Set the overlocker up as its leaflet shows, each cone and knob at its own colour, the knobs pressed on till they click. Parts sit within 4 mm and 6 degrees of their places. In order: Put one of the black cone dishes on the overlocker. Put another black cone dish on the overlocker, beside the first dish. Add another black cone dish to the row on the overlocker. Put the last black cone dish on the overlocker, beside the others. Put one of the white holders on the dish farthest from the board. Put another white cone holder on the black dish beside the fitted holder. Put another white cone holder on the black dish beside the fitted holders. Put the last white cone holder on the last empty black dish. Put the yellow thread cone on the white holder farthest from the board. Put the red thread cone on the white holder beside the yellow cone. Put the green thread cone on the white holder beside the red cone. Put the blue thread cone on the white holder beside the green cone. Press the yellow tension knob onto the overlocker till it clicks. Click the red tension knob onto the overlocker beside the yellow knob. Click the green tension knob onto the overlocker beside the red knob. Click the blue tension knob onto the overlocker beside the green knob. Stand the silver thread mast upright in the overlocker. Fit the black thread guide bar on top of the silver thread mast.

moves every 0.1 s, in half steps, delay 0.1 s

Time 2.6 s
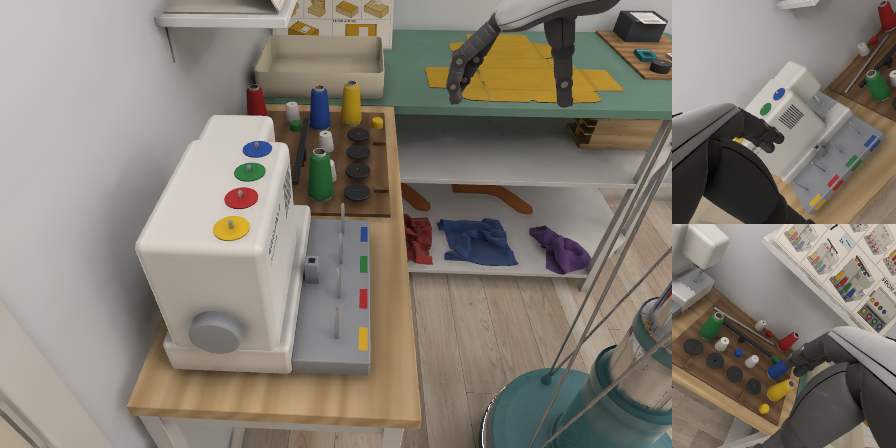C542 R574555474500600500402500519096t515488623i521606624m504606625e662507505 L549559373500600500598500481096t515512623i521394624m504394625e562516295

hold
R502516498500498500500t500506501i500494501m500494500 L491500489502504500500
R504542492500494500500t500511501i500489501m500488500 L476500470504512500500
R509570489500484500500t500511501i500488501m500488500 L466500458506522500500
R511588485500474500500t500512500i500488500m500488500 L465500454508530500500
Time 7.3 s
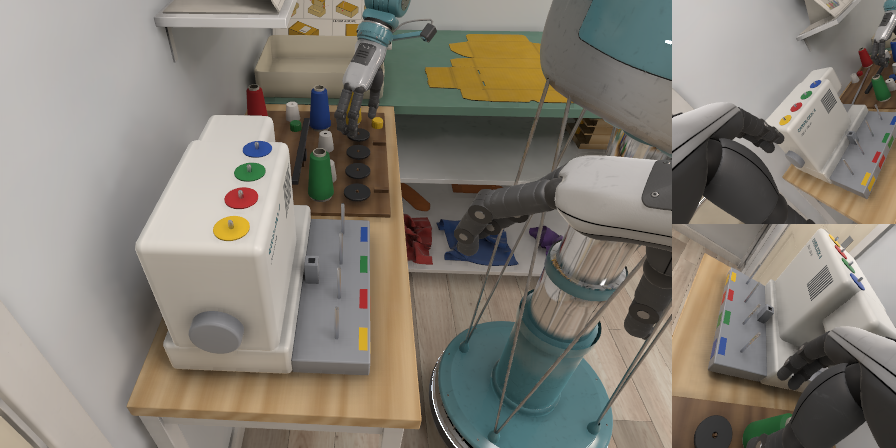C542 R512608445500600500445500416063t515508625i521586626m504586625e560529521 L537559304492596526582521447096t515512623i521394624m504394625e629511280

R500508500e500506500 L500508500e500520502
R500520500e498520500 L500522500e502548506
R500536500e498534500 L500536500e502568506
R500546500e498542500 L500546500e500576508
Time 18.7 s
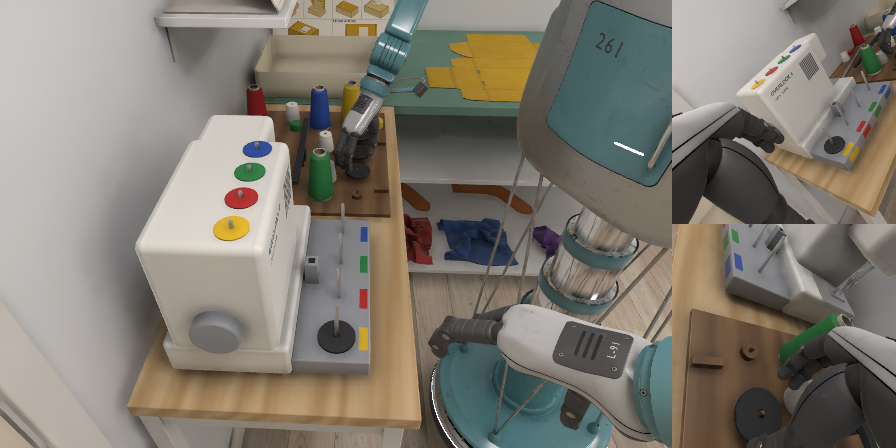C542 R512641464500600500432500427063t515508625i521586626m504586625e559546527 L537592304492596526582521447096t515512623i521394624m504394625e628563284

R500504500
R498518500
R498530500
R498532500
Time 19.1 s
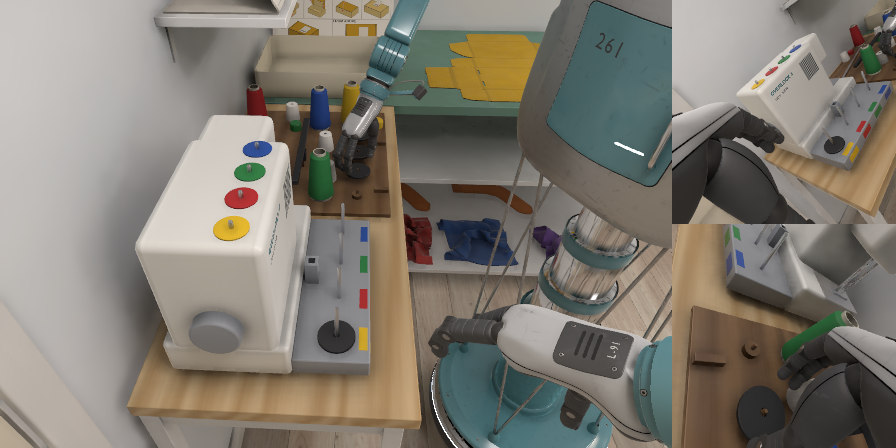C542 R512644464500600500432500427063t515508625i521586626m504586625e560548527 L537592304492596526582521447096t515512623i521394624m504394625e628563284

R500526500
R500516500
hold
hold
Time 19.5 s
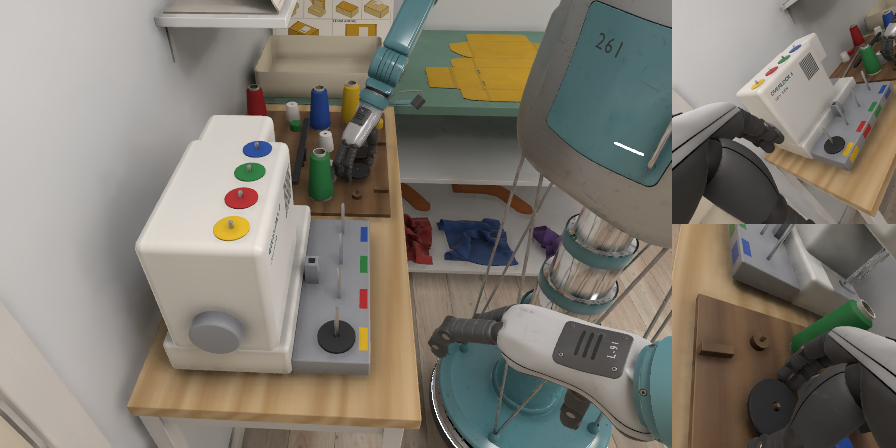C542 R512648464500600500432500427063t515508625i521586626m504586625e561553526 L537592304492596526582521447096t515512623i521394624m504394625e628563284

hold
Rt500504500i500496500m500495500
hold
R500502500t500504500i500495500m500495500
Rt500504500i500495500m500495500
Rt500504500i500495500m500495500
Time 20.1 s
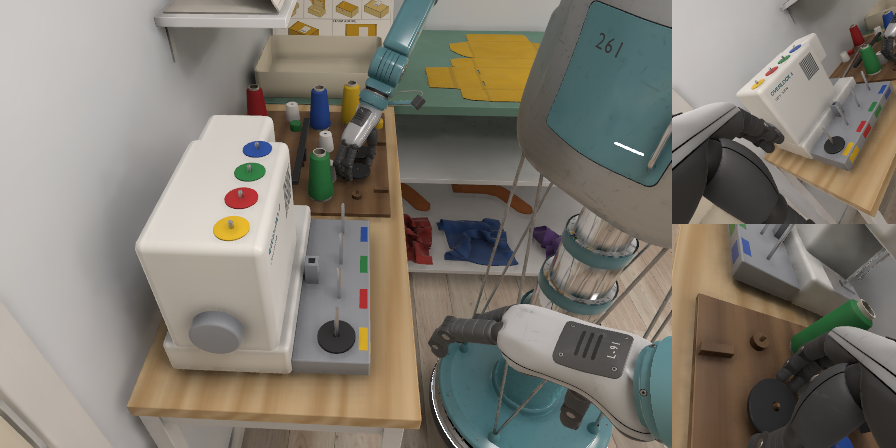C542 R512648464500600500432500427056t515511625i521582626m504581625e561553526 L537592304492596526582521447096t515512623i521394624m504394625e628563284

Rt500499500i500499500m501500500
Rt500506499i500496499m501498499
Rt501514498i500492499m500496499
Rt501520497i499488498m500493498
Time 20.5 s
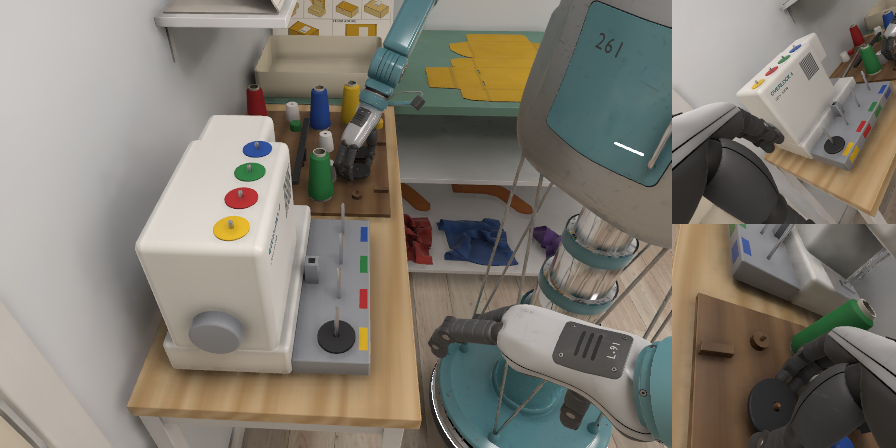C542 R512649464500600500432500427052t515512624i521580625m504579625e561554526 L537592304492596526582521447096t515512623i521394624m504394625e628563284

hold
Rt501520497i499486498m500491498
R500496498
R500476492
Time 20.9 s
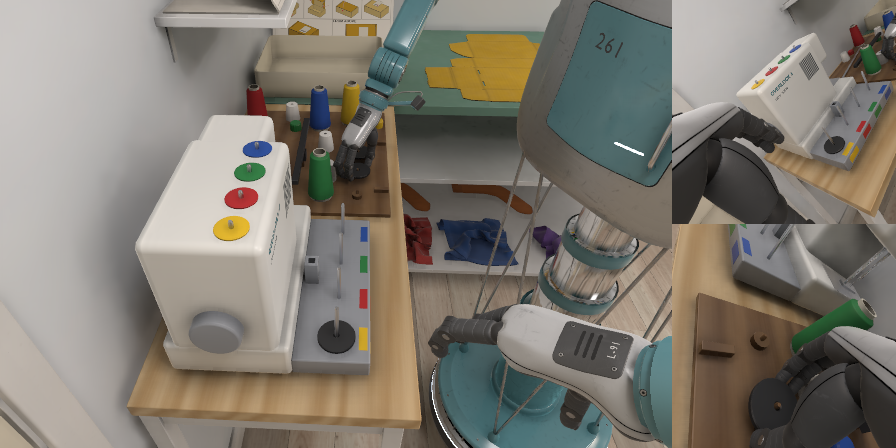C542 R512649464500600500432500427049t515514624i521579625m504579625e561554526 L537592304492596526582521447096t515512623i521394624m504394625e628563284

R501456480m501492499
R503444452
R502442426
R497444410
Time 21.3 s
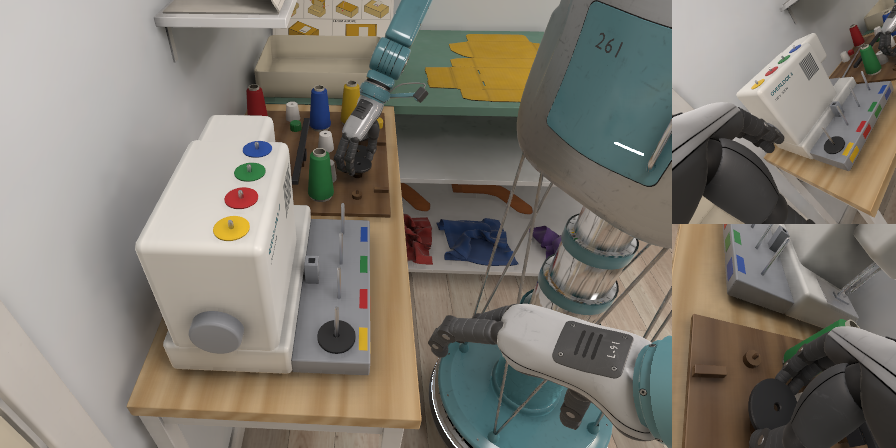C542 R512639457500600500432500427049t515514624i521578625m504578625e560552526 L537592304492596526582521447096t515512623i521394624m504394625e628563284

R494448405500502500500
R490452403500508500500
R486454401498514500500
R480458401498518500500
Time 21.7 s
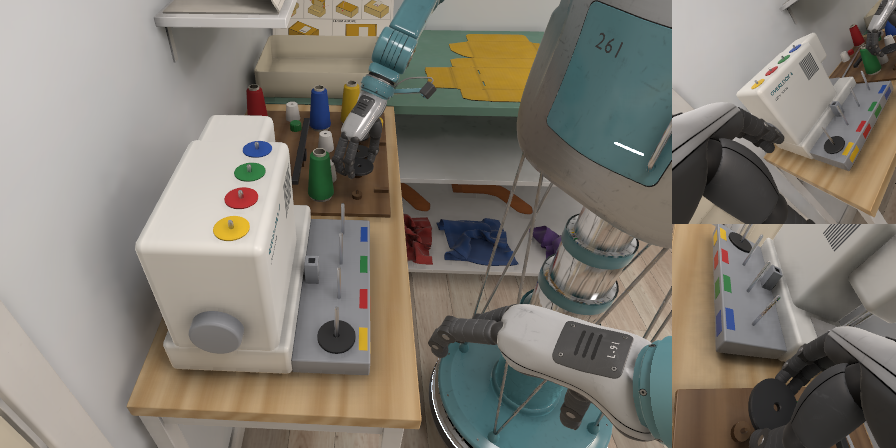C542 R511629437500600500429500430049t515514624i521578625m504578625e558568517 L537592304492596526582521447096t515512623i521394624m504394625e628563284

R476466400500520500500
R472472398500522500500e463574392
R472476396500522500500e461560383
R476484396500522502500e467550378
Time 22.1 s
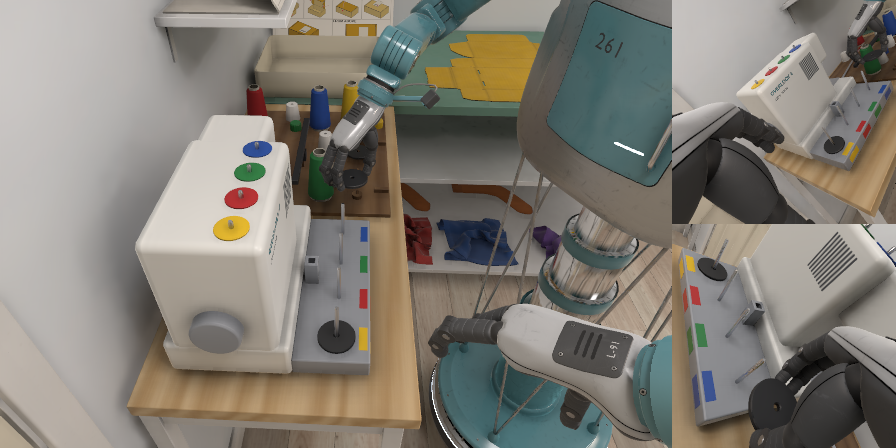C542 R506622419501600500420501440049t515514624i521578625m504578625e552581501 L537592304492596526582521447096t515512623i521394624m504394625e628563284

R480492395500520502500e473540376
R484498393500518502500e479528379
R491504391500514500500
R495508391
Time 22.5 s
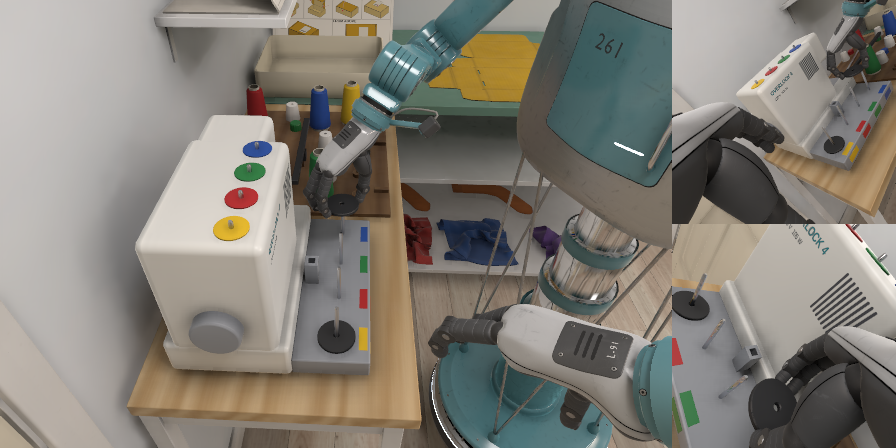C542 R501620396500600500412500452049t515514624i521578625m504578625e546589475 L537592304492596526582521447096t515512623i521394624m504394625e628563284

R498512396
R499512410
R498512430
R498508460
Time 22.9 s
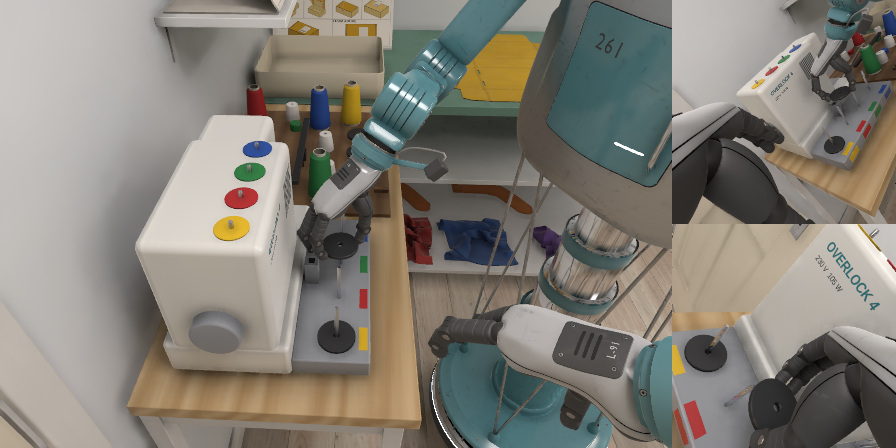C542 R501622375501600501411501455049t515514624i521578625m504578625e545590454 L537592304492596526582521447096t515512623i521394624m504394625e628563284

hold
hold
hold
hold
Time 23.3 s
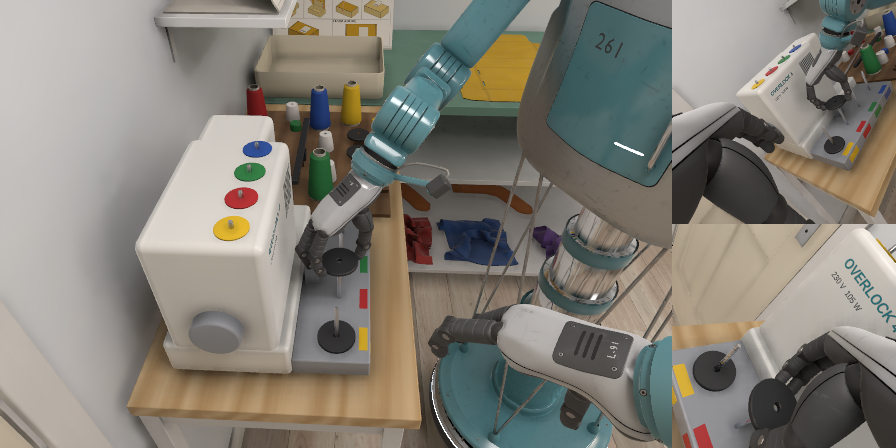C542 R501623369500600500411501455049t515514624i521578625m504578625e545589449 L537592304492596526582521447096t515512623i521394624m504394625e628563284

R500506500
R500510502
R500514502
R500516502
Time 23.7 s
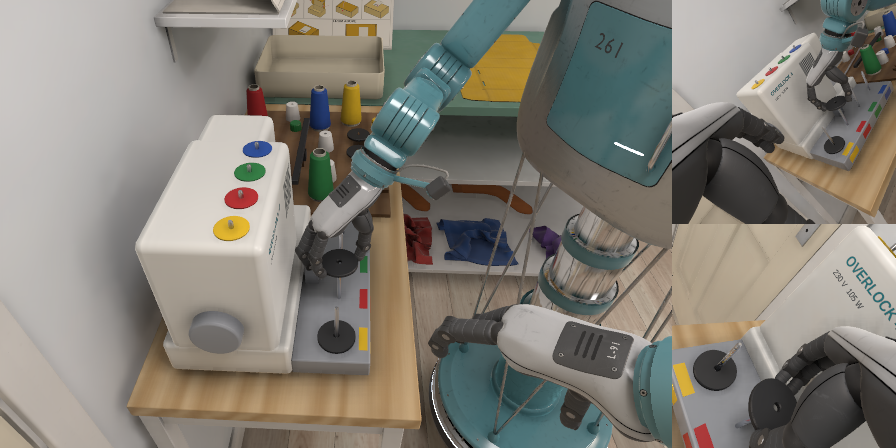C542 R500624370500600500411500455049t515514624i521578625m504578625e545589449 L537592304492596526582521447096t515512623i521394624m504394625e628563284

R500524500
R500532500
R502542500
R502548500
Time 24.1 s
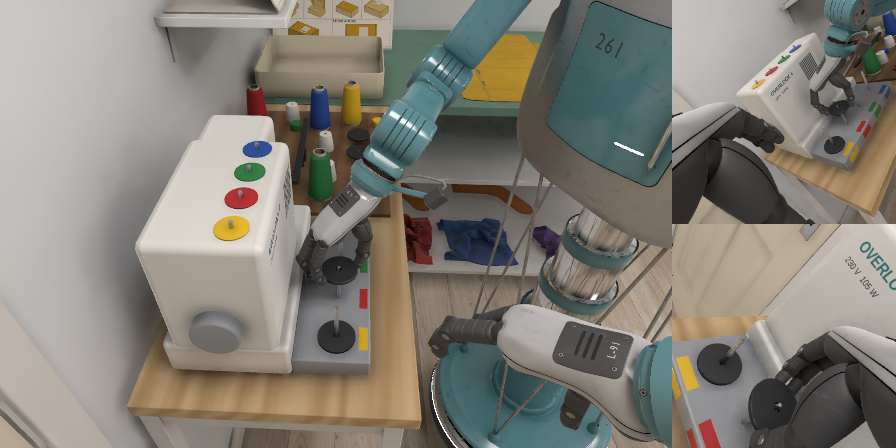C542 R500629370501600500411501455049t515514624i521578625m504578625e546590450 L537592304492596526582521447096t515512623i521394624m504394625e628563284

R500552500
R500550500
R500536500
R500520500e500500502
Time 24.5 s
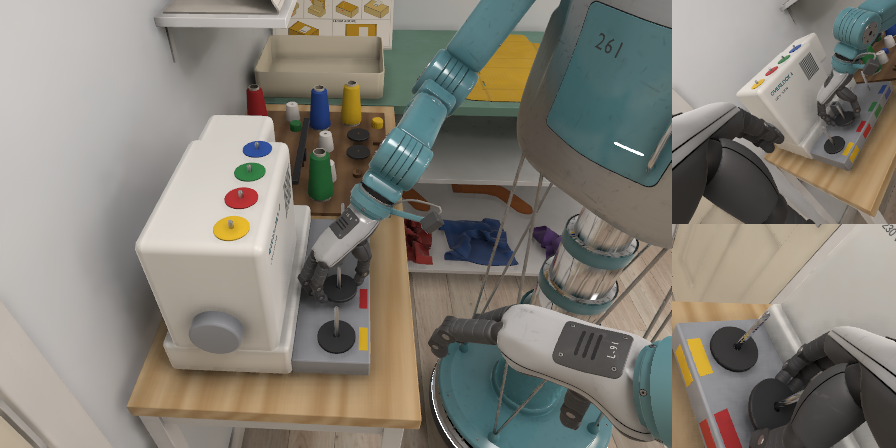C542 R501639370501600500411501455049t515514624i521578625m504578625e549592449 L537592304492596526582521447096t515512623i521394624m504394625e628563284

R500508500e496498502
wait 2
Rt500511499i500494499m500496499
Rt500499500i500499500m500499500
R500498502i500501500m500501500
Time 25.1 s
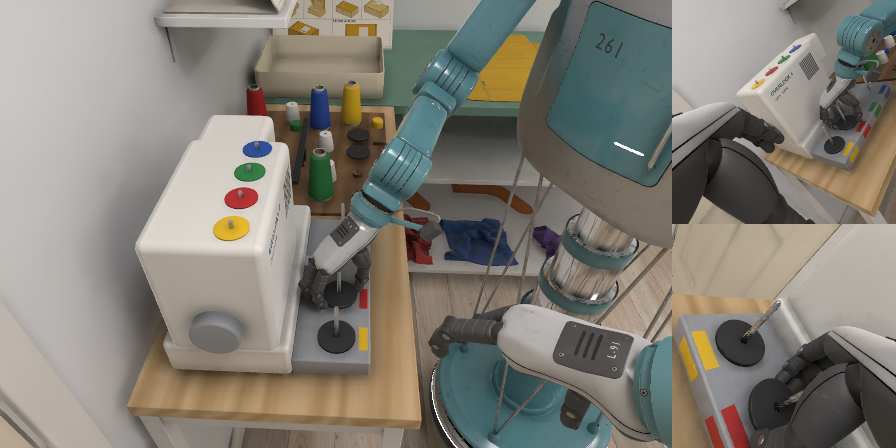C542 R501642370500600500411500455050t515513624i521578625m504578625e549592449 L537592304492596526582521447096t515512623i521394624m504394625e628563284

Rt500499500i500502500m500502500
R500496500t500499500i500502500m500502500
R500492500t500498500i500502500m500503500
R500468504t500495500i500506500m500506500
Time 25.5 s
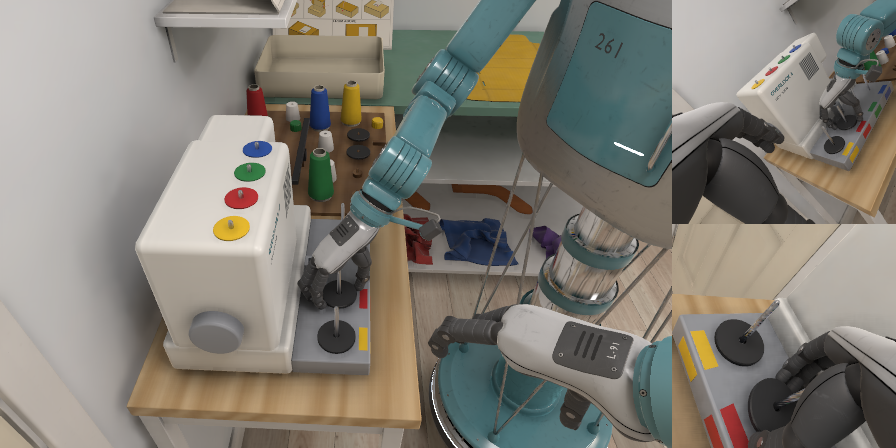C542 R501642370500600500411500455054t515512624i521581625m504580625e549592450 L537592304492596526582521447096t515512623i521394624m504394625e628563284

R501442514t500496500i500505500m500505500
R501432542500506500500t500498500i500503500
R502436570500512500500
R502450592502516500500
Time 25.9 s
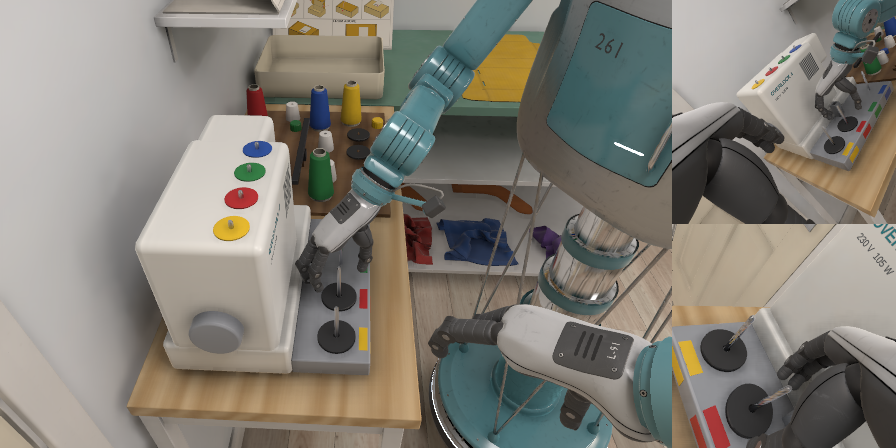C542 R501632374500600500410500456063t515508624i521586625m504586625e547592454 L537592304492596526582521447096t515512623i521394624m504394625e628563284

R504466604502518500500e505500580
R503478608502520500500e511498585
R503482610500524498500e515496583
R503486610500524498500
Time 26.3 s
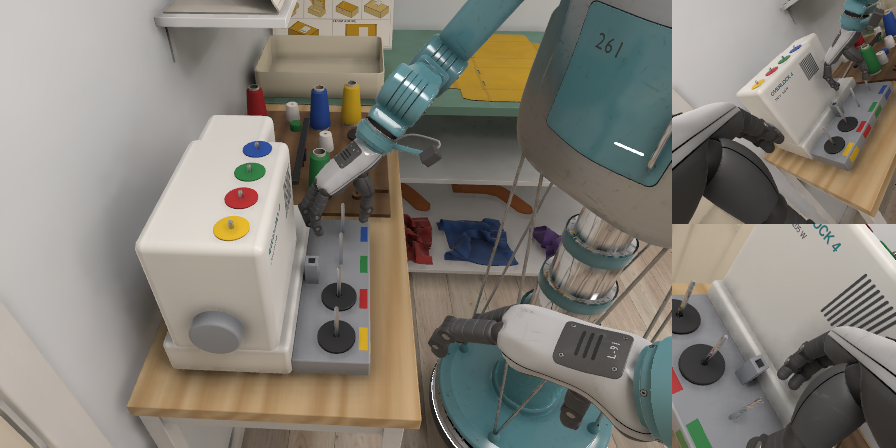C542 R501623394499600500405499468063t515508624i521586625m504586625e549592470 L537592304492596526582521447096t515512623i521394624m504394625e628563284

R503486610502524500500
R503486610502526500500
R503486610502526500500
R503488610502526498500
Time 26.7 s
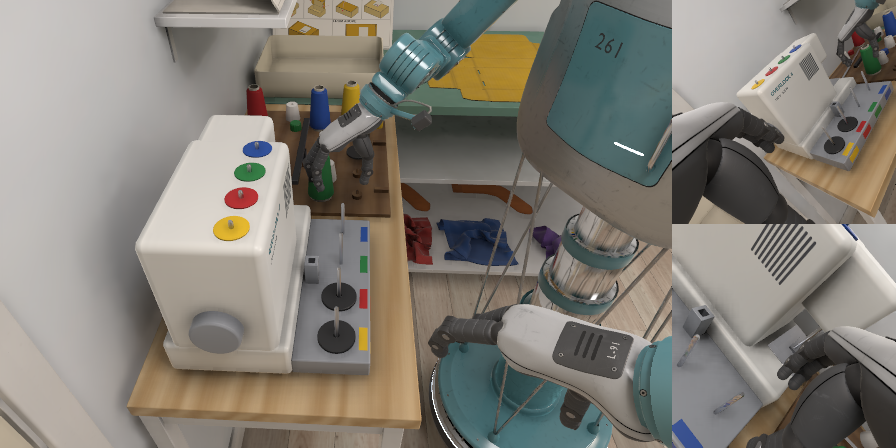C542 R502619421500600500401500487063t515508624i521586625m504586625e555589492 L537592304492596526582521447096t515512623i521394624m504394625e628563284

R505490611502526498500
R507496609500524500500e535458584
R509504609500524500500e539450585
R514518607502522500500
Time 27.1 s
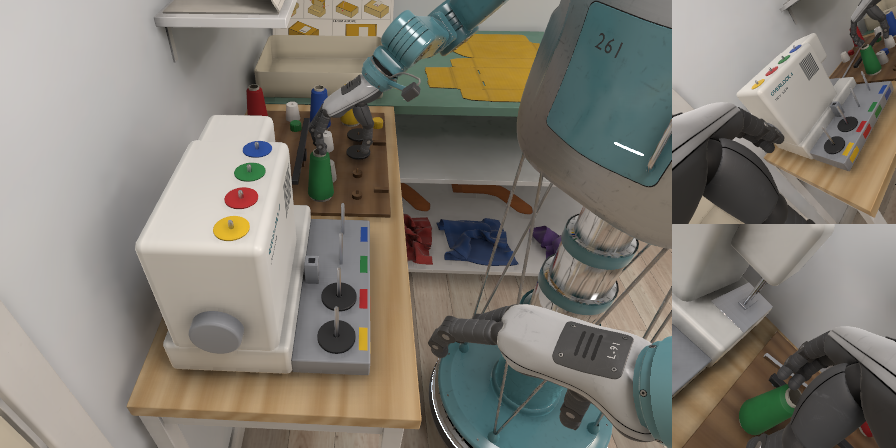C542 R503618441500600500400500503063t515508624i521586625m504586625e561583505 L537592304492596526582521447096t515512623i521394624m504394625e628563284

R516534601502520500500
R520548595502518500500
R523558590502516500500
R523566586502510500500
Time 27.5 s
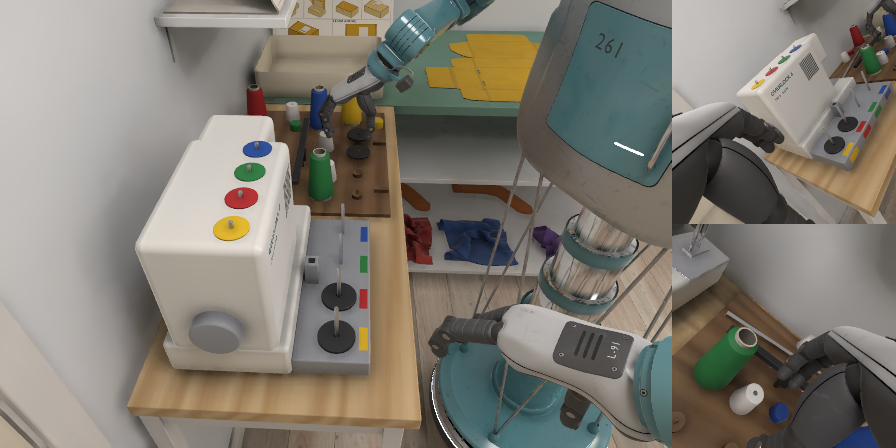C542 R507624463500600500402500518063t515508624i521586625m504586625e572573519 L537592304492596526582521447096t515512623i521394624m504394625e628563284

R523568582
R522560569
R517546555
R508526531
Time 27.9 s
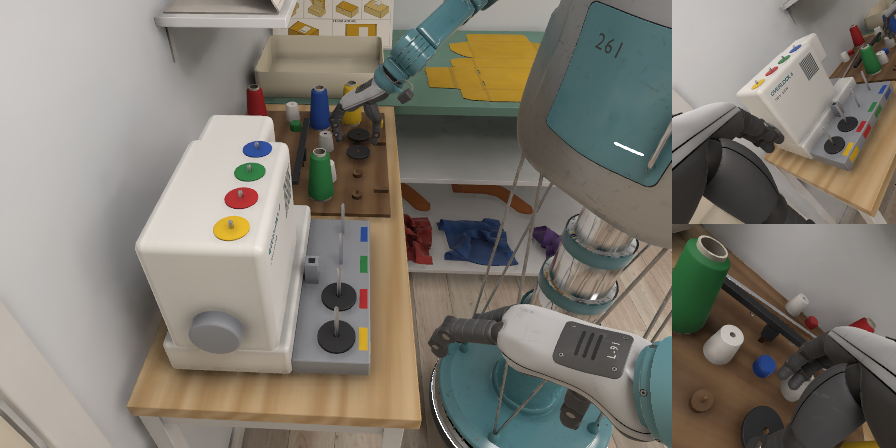C542 R512638479500600501403500522063t515508624i521586625m504586625e583568525 L537592304492596526582521447096t515512623i521394624m504394625e628563284

R503508510e504494504
Re498496502
R500500500
hold
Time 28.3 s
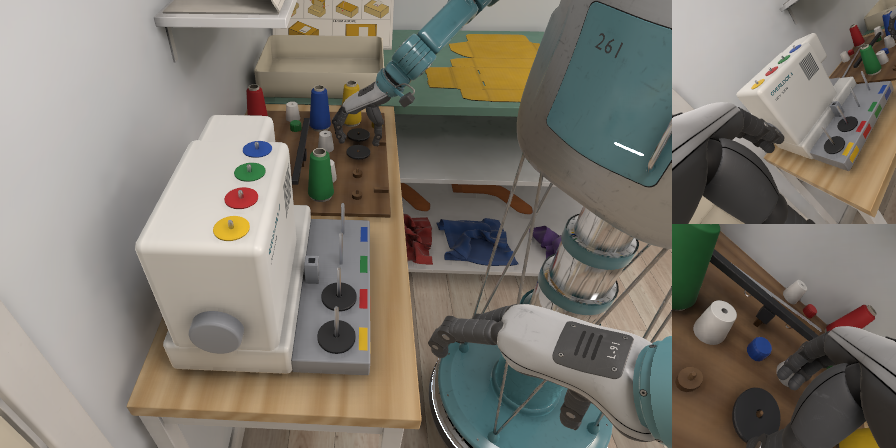C542 R513641483500600501403500523063t515508624i521586625m504586625e585566526 L537592304492596526582521447096t515512623i521394624m504394625e628563284

R500510500
R498524498
R498534498
R500532500
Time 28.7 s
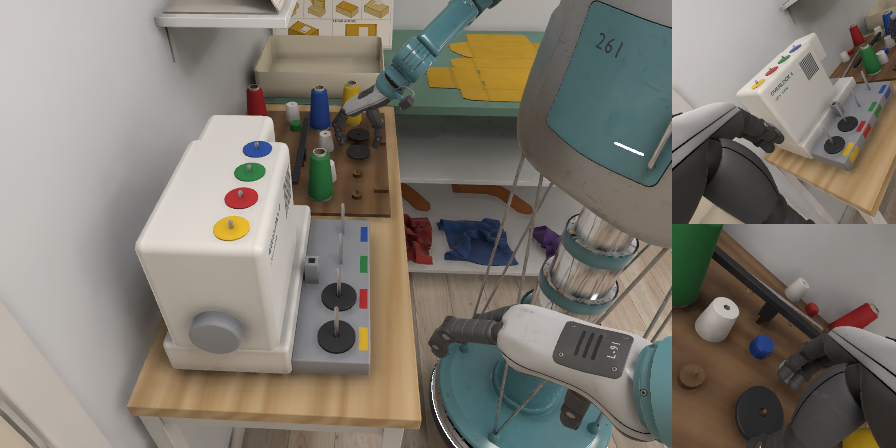C542 R513644483500600501403500523063t515508624i521586625m504586625e586569524 L537592304492596526582521447096t515512623i521394624m504394625e628563284

R502522500
hold
hold
R500500500
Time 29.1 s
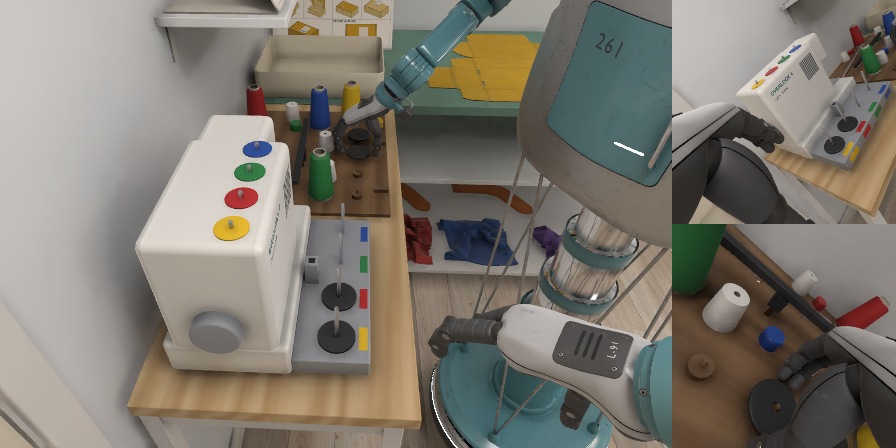C542 R513648483500600501403500523063t515508624i521586625m504586625e586571523 L537592304492596526582521447096t515512623i521394624m504394625e628563284

hold
Rt500503500i500497500m500497500
R500502500t500506500i500494500m500495500
Rm500495500
Rt500505500i500495500m500495500
Rt500504500i500495500m500495500
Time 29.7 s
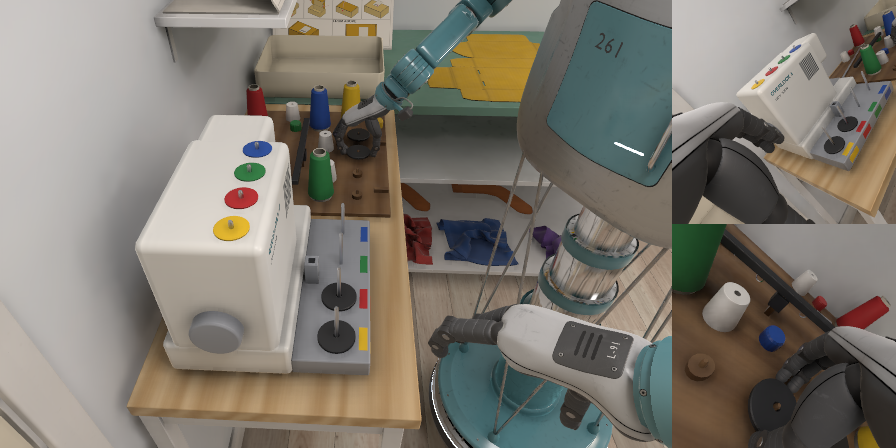C542 R513648483500600501403500523053t515513624i521581625m504581626e586571523 L537592304492596526582521447096t515512623i521394624m504394625e628563284

Rt500499500i499500500m500498500
R500500500t500506499i500496499m500498499
Rt500515498i500491499m500496499
Rt501521497i500487499m500494499
Rt501519497i499488499m500493499
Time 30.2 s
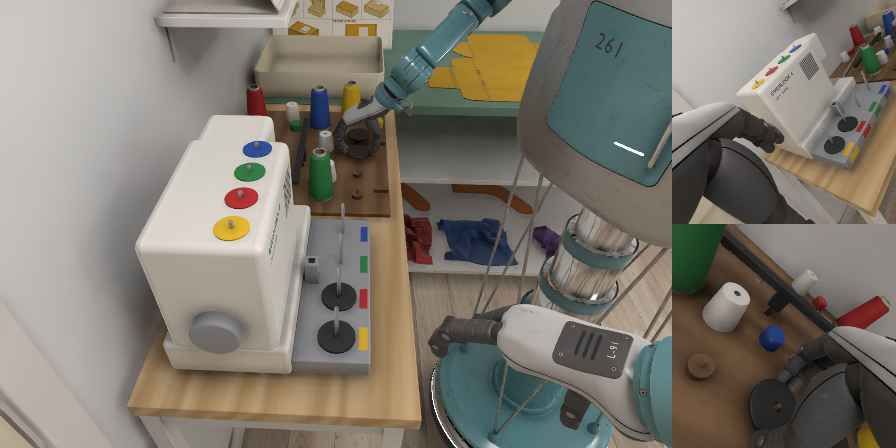C542 R513648483500600501403500523050t515514624i522579625m504579625e586571523 L537592304492596526582521447096t515512623i521394624m504394625e628563284

Rt501520497i499486498m501491498
hold
R500498500
R500480492
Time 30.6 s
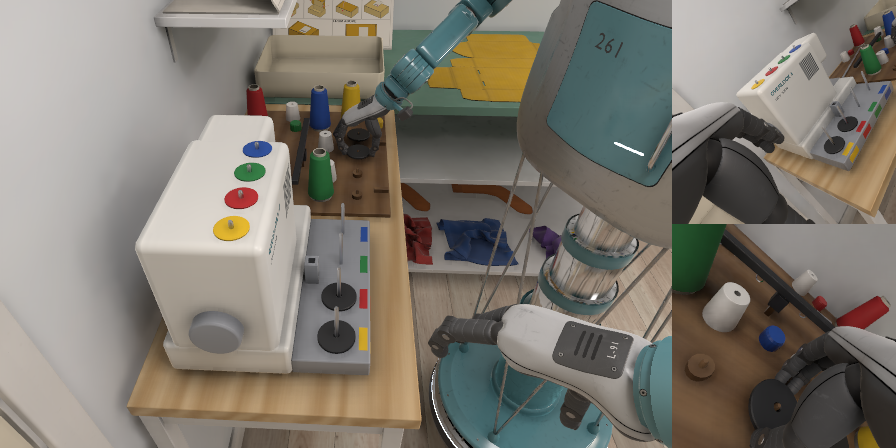C542 R513648483500600501403500523049t515515624i521578625m504579625e586571523 L537592304492596526582521447096t515512623i521394624m504394625e628563284

R501462478e490488507
R503456446e482506495
R501458418500498500500e475530476
R502462402500494500500e472548462
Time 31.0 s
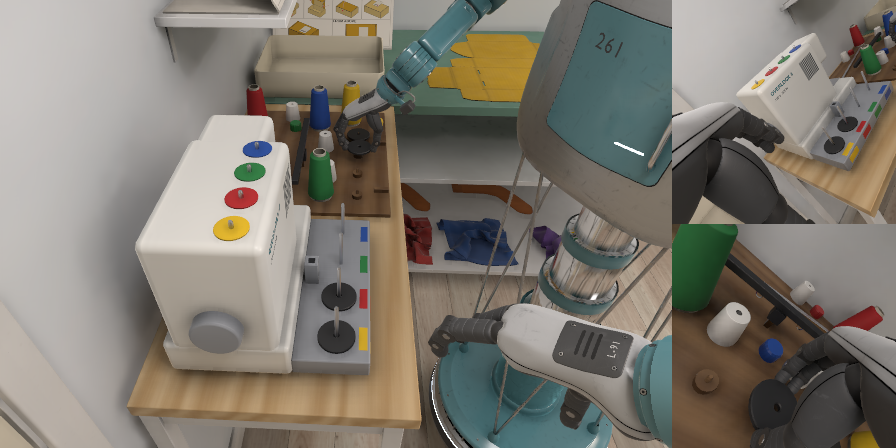C542 R513641476500600501403500522049t515515624i521578625m504579625e583573522 L537592304492596526582521447096t515512623i521394624m504394625e628563284

R502466398500492500500e469554452
R502468398500492500500e467556444
R498464398498492500500
R496464400498492500500
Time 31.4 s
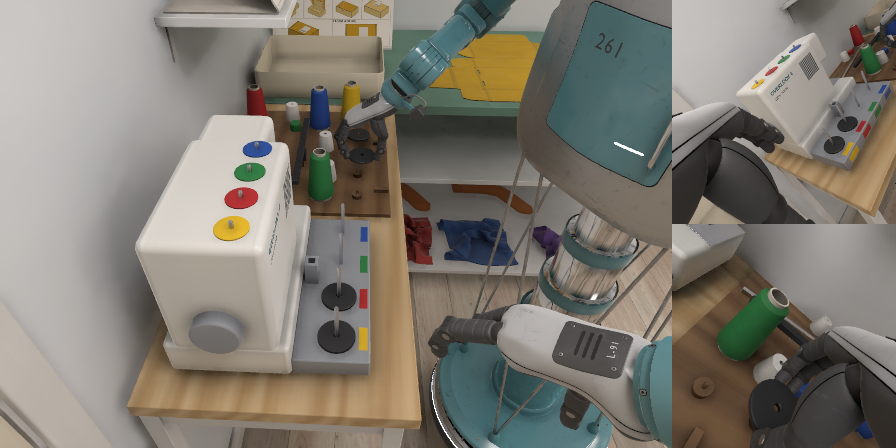C542 R513635457500600502402499518049t515515624i521578625m504579625e578581514 L537592304492596526582521447096t515512623i521394624m504394625e628563284

R494464399500492500500t502521496
R492464399500492498500
R488466399498492498500
R484472399498492500500
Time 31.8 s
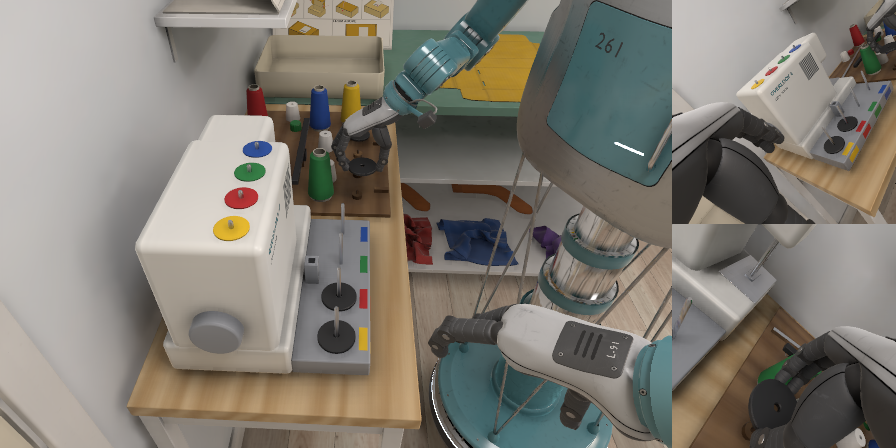C542 R512627436500600501401500513049t515515624i521578625m504579625e570592497 L537592304492596526582521447096t515512623i521394624m504394625e628563284

R480476399500492500500e450518405
R476482398500494500500
R472490398500494500500
R472498396
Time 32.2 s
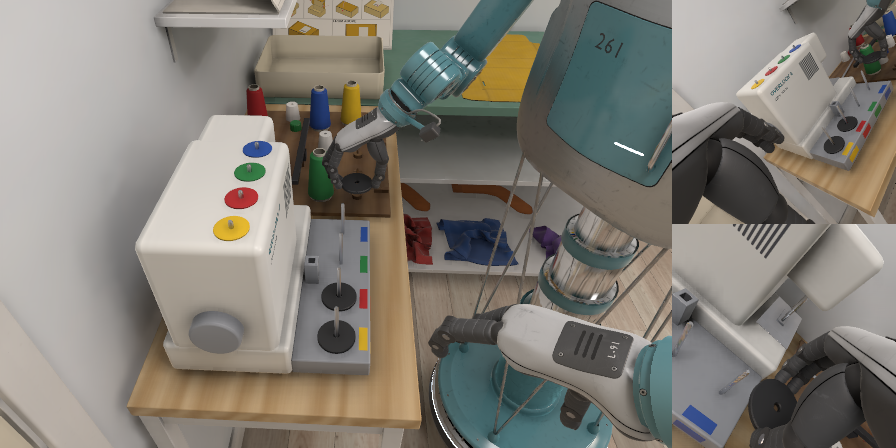C542 R508622414500600501400500507049t515515624i521578625m504579625e560597476 L537592304492596526582521447096t515512623i521394624m504394625e628563284

R474504398
R479508413
R484510433
R492506463
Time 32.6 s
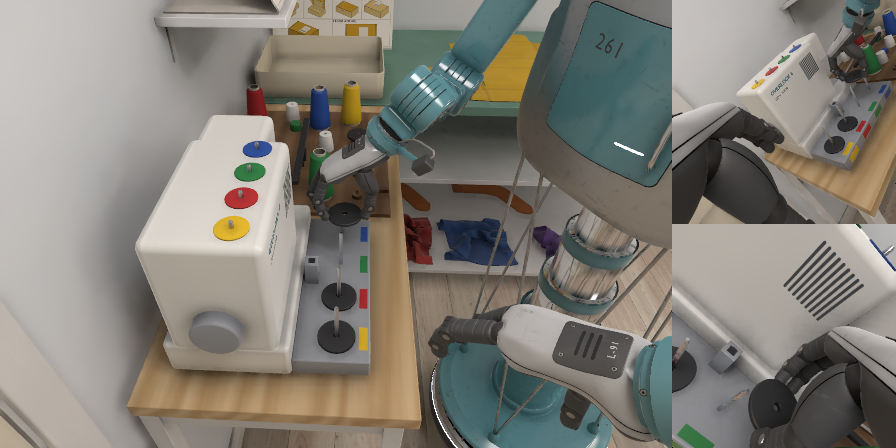C542 R502622393500600502400500506049t515515624i521578625m504579625e554596456 L537592304492596526582521447096t515512623i521394624m504394625e628563284

R499502488
hold
R500500500
hold
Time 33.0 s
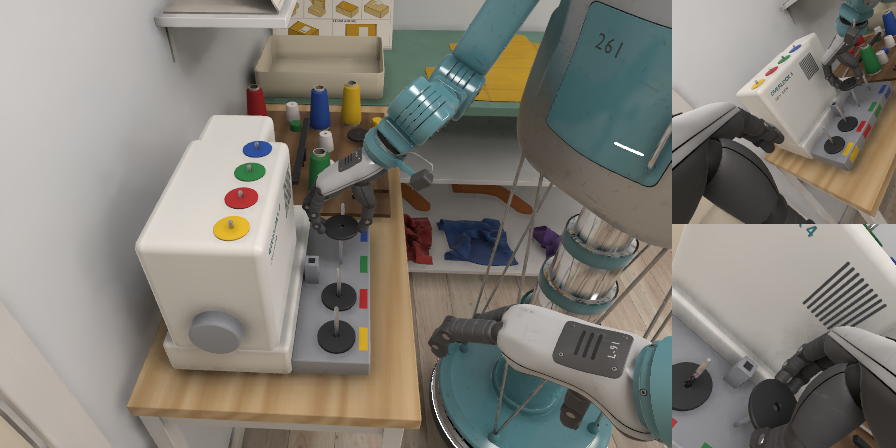C542 R502623389500600501400500506049t515515624i521578625m504579625e554595452 L537592304492596526582521447096t515512623i521394624m504394625e628563284

R500502500
R500508500
R500514500
R500514500
R500520500
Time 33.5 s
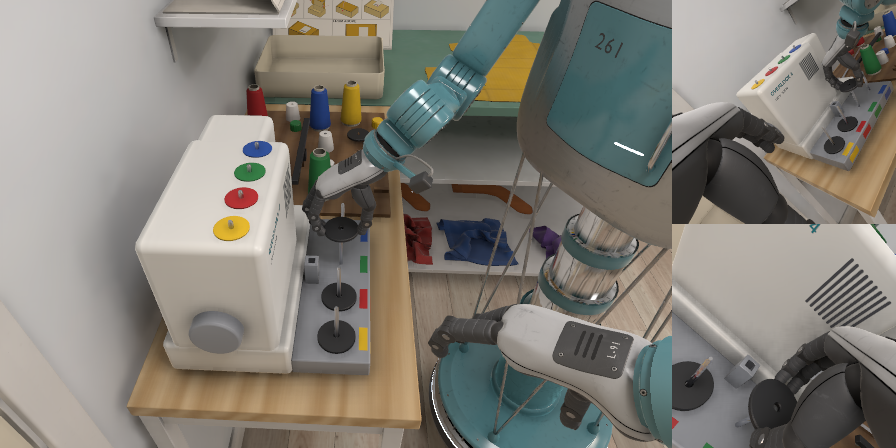C542 R501625388500600501400500506049t515515624i521578625m504579625e554595452 L537592304492596526582521447096t515512623i521394624m504394625e628563284

R500528500
R500538500e504502506
R500546500
R500550500
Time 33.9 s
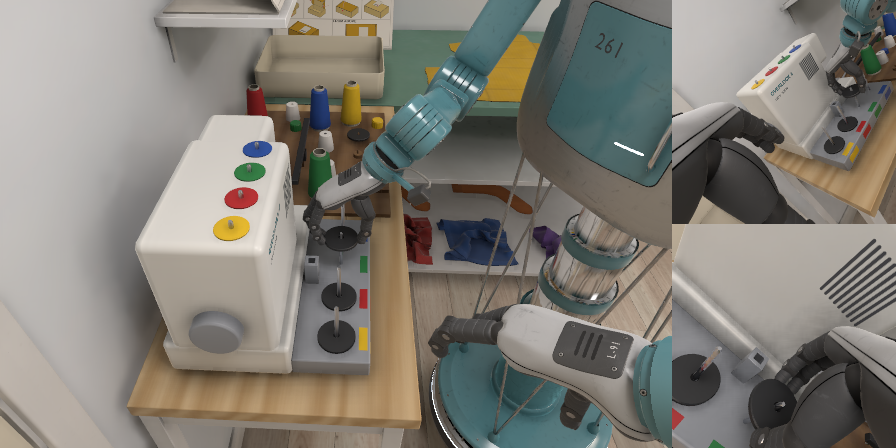C542 R501631388500600501400500506049t515515624i521578625m504579625e555596453 L537592304492596526582521447096t515512623i521394624m504394625e628563284

R500552500
R500542500
R502528500
R500514500
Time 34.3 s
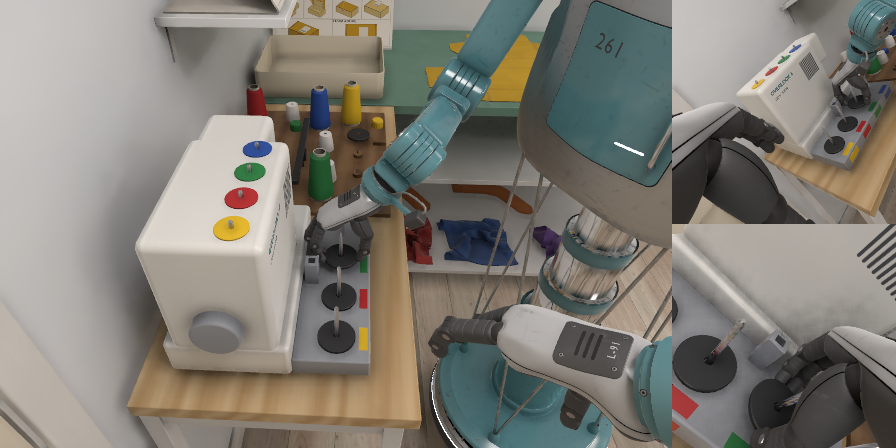C542 R501641388500600501400500506049t515515624i521578625m504579625e557597453 L537592304492596526582521447096t515512623i521394624m504394625e628563284

R500506500
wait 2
R500500500t501510499i500493499m500496499
Rt501500500i500499500m500499500
R500498500t500499500i500501500m500501500
Rt500499500i500502500m500502500
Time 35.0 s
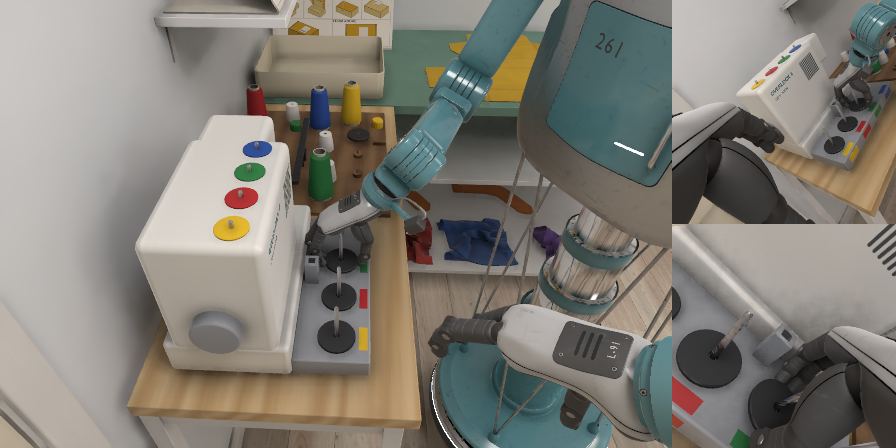C542 R501642388500600501400500506051t516513624i522579625m504579625e558597453 L537592304492596526582521447096t515512623i521394624m504394625e628563284

R500496500t500499500i500502500m500503500
R500492502t500498500i500503500m500503500
R503480518t499495500i500505500m500505500
R508468541500502500500
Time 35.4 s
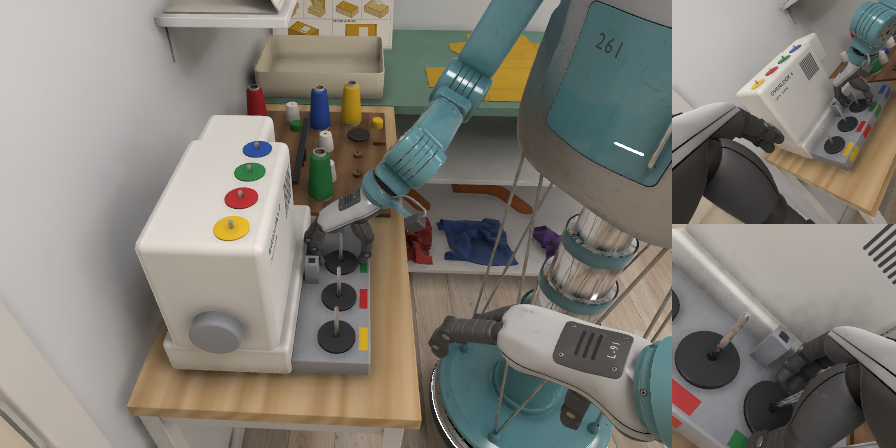C542 R502641389500600501400500506056t516511624i522582625m504583625e558597454 L537592304492596526582521447096t515512623i521394624m504394625e628563284

R514472571500506500500i499503500
R520484595500510500500t500499500e517506583
R524494608500516500500e525502590
R524496608500522500500e531500582
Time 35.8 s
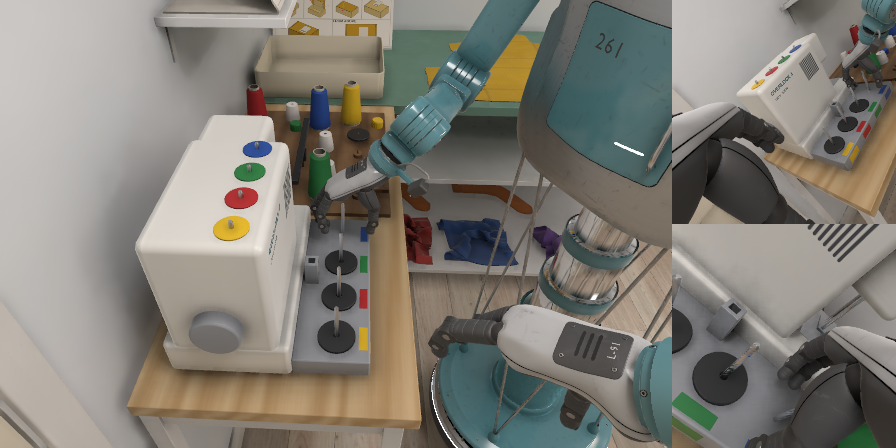C542 R505636405500600501401500511063t515507624i521586625m504586625e560598466 L537592304492596526582521447096t515512623i521394624m504394625e628563284

R526498608502526500500e536498574
R526498608502528500500e538494572
R526498608502530500500
R526500608500530500500
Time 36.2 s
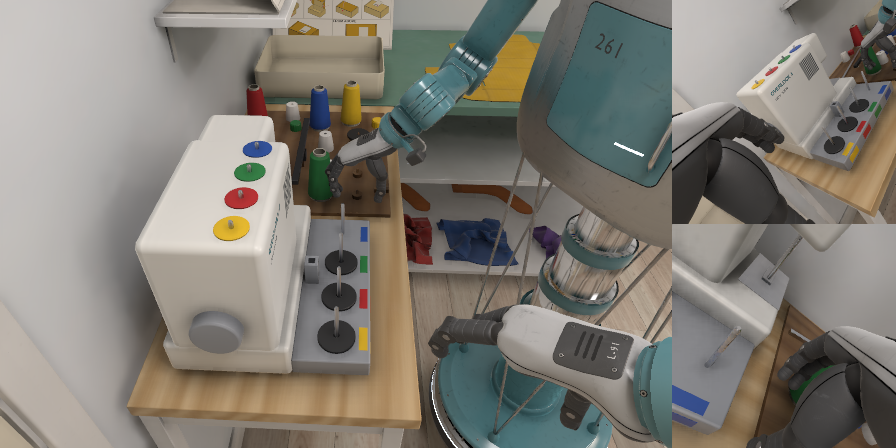C542 R510635428499600500404499529064t515507624i521586625m504586625e567598483 L537592304492596526582521447096t515512623i521394624m504394625e628563284

R526500608500532500500
R526500608502532498500
R522502608502532498500e540470563
R519506609502532500500e538466560
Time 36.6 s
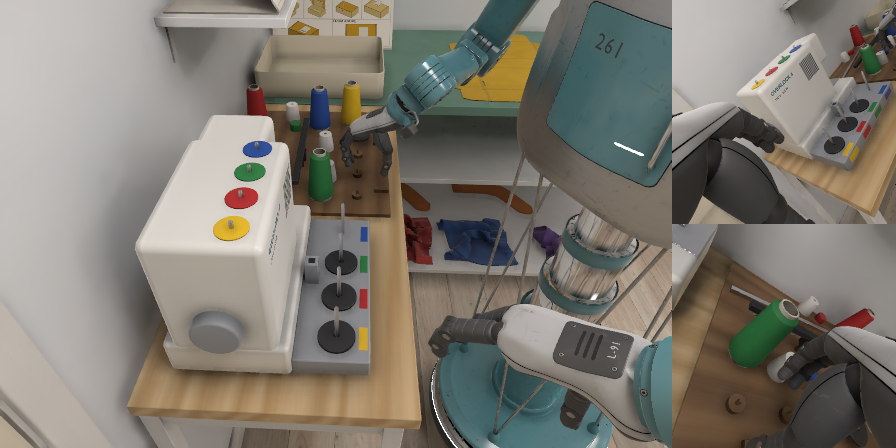C542 R516635451500600500414500550064t515507624i521586625m504586625e577594497 L537592304492596526582521447096t515512623i521394624m504394625e628563284

R513508609502532500500
R507510609500530500500
R497512610500528500500
R489514610502526500500e524468536
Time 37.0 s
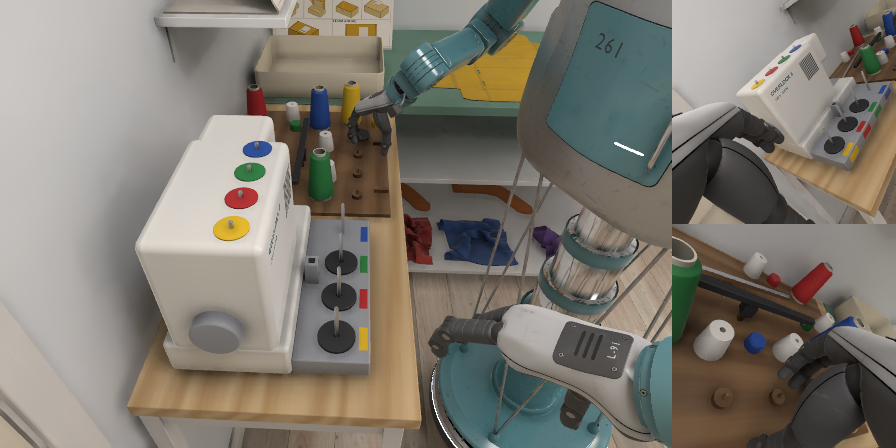C542 R518637474500600500427500569064t515507624i521586625m504586625e586587509 L537592304492596526582521447096t515512623i521394624m504394625e628563284

R483516607502524500500e514470531
R480518603502520500500e511474525
R482514591502514500500e509476521
R486508571
